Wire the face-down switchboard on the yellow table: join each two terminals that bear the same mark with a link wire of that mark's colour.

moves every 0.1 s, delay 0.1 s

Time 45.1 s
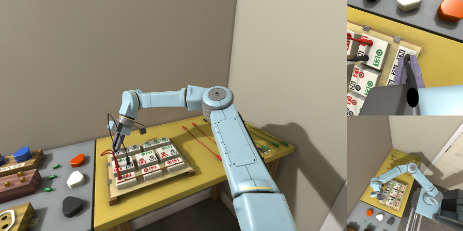C524 R440593380464581454420499561010e534548375

R499499500
hold
hold
R500501500
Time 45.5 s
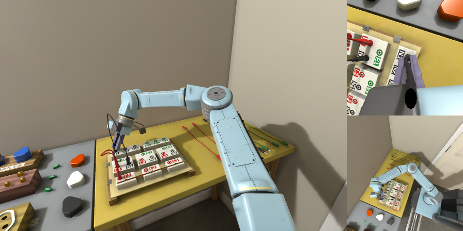C524 R440592380466582455420500561010e534547375

R501502500500500500511e503504502
hold
hold
hold
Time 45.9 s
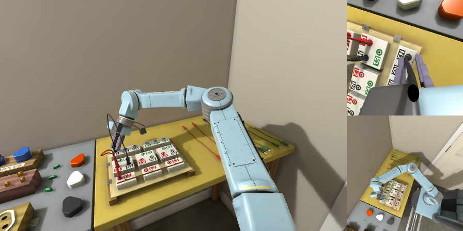C524 R440593380466582455420500561021e534548375

R501499500
R507491505502504498500
R514482510505508496500
R518480510507512494500
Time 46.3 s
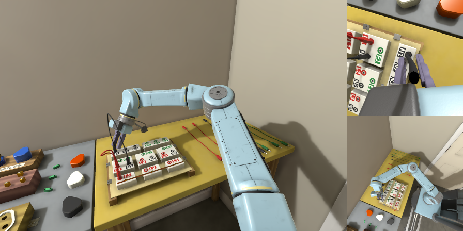C524 R443589382465585460424500565021e537544373

R520485508508514492505
R523489505508515491500
R526493502507515490500
R527497500506516490500
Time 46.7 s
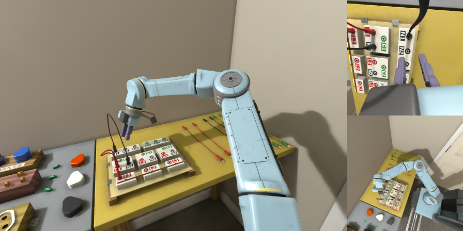C524 R453584385470593477441500580026e543531365

R527499498506516490500e513476479
R527500497505515489500
R527501496505514489500
R526501496504514489500
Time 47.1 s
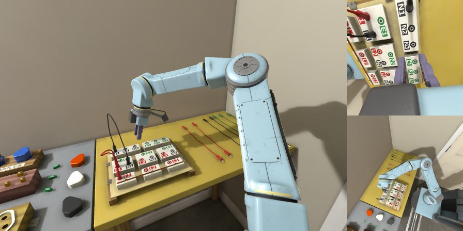C524 R465584384481598492461500592026e548520355

R527501496503515489500
R527501496503515488500
R527501496502515488500
R526501496501515488500
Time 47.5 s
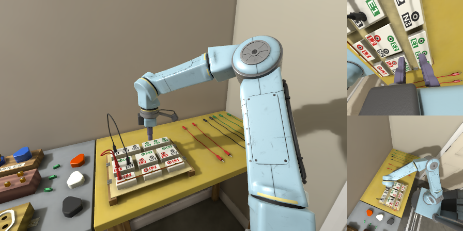C524 R477584383497600499484500599026e548512346

R527501496501515488500
R526501496500515488500e496493490
R526501497499515488500
R526502497498515488500
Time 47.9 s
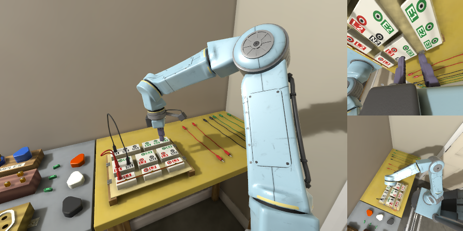C524 R489585382515599499507500600026e546508340

R526501495498515488500
R526501496497514488500
R526501496496514489500
R526502496496515489500
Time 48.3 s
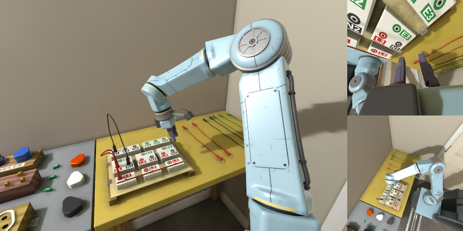C524 R501585380531595490530500595026e544506338

R526501496495515489500
R525501497494515489500
R526501497494515490500e503505508
R526502496494515490500
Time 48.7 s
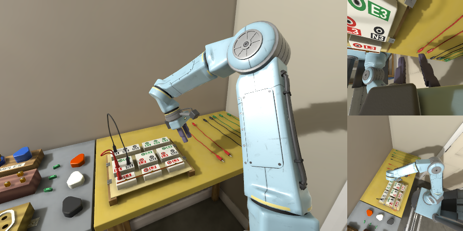C524 R513586379542587474552501586026e544508340

R526502497493515490500
R525504497492515491500
R526505497492514492500
R525507497491514492500
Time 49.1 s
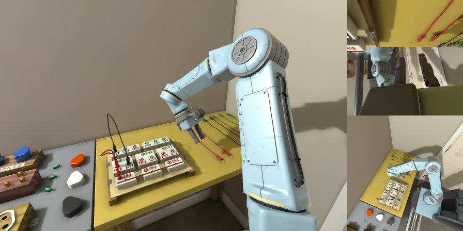C524 R524587378545577455570500572026e546510344

R523510497491515492500
R522513497490515493500
R521515497490515494500
R518519499490515494500e513521520
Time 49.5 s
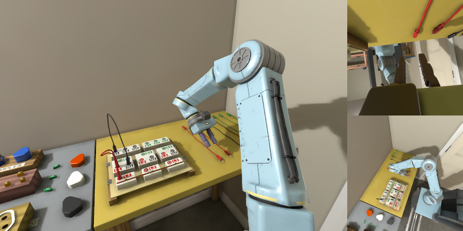C524 R534593377540564435585501553026e549517351

R514519499490514494500e512523520
R508512499494508497500
hold
R500500500500500500500
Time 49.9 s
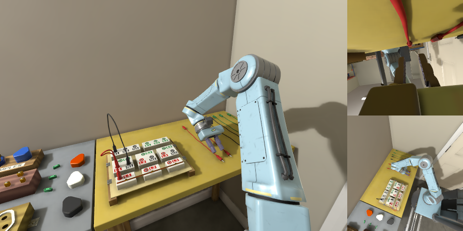C524 R538598377534556425591500541026e552523357

hold
R501502500500500500494
R504509497
R507517496500499500500
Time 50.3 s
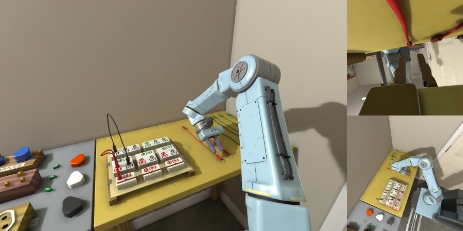C524 R539600377534556424591500541020e553523357

R506517497
R502512499
R500507500
hold
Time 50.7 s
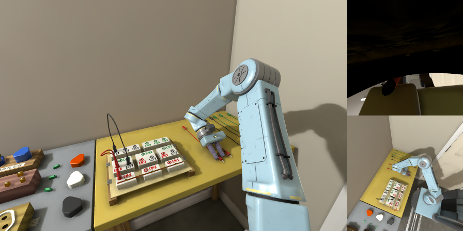C524 R540605376535556425591500542020e554526359

R500502500500500500479
hold
hold
hold
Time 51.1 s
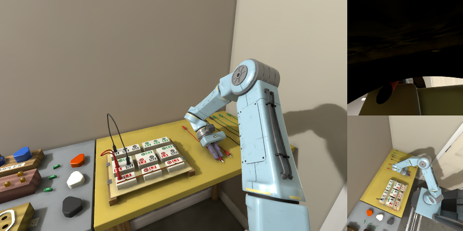C524 R540605376535555424591500542011e554526359

hold
hold
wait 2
R497486503504498502500
R494469507508496504500
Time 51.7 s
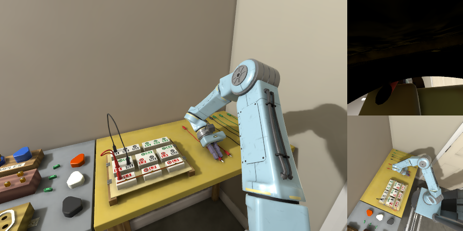C524 R540603377535557426590500543010e553524358

R488459512512495506500e494473476
R482459519514494507500e493477478
R474468527515493507500
R467479534515493508500
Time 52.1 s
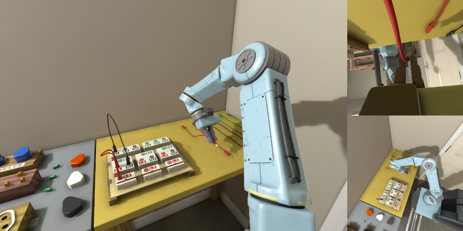C524 R532586384534574443586500551010e550515349

R463490539514493509500
R463498539514493509500
R462502540514493510500e491513516
R461502540515493510500e491515516
